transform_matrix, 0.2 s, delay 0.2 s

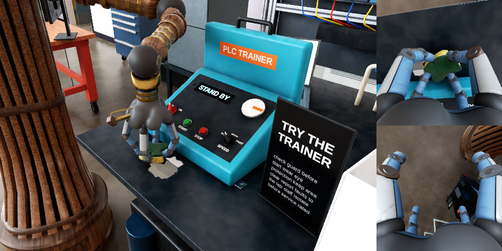R 573 -365 303, 0 0 -100, 0 100 0, 195, tips 0 -110 179, 109 0 179, 0 109 179, -109 0 179. L 653 431 24, 0 0 -100, -51 -86 0, 57, tips 0 38 178, 30 0 175, 3 -38 177, -37 0 177. Camera 1338 266 546, -79 33 -53, 38 92 0
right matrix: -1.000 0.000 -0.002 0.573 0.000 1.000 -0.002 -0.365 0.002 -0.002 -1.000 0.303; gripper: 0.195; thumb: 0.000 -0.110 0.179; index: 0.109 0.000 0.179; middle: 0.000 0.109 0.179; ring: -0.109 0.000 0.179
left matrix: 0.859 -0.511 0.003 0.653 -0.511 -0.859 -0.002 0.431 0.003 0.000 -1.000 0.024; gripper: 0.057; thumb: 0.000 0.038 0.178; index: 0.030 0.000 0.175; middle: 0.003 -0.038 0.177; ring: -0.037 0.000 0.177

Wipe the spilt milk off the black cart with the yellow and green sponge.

right matrix: -1.000 -0.001 -0.001 0.574 -0.001 1.000 -0.001 -0.364 0.001 -0.001 -1.000 0.302
left matrix: 0.859 -0.512 -0.001 0.715 -0.512 -0.859 -0.001 0.457 0.000 0.001 -1.000 0.022; gripper: 0.043; thumb: 0.000 0.033 0.177; index: 0.031 0.000 0.176; middle: 0.000 -0.032 0.177; ring: -0.033 0.000 0.177
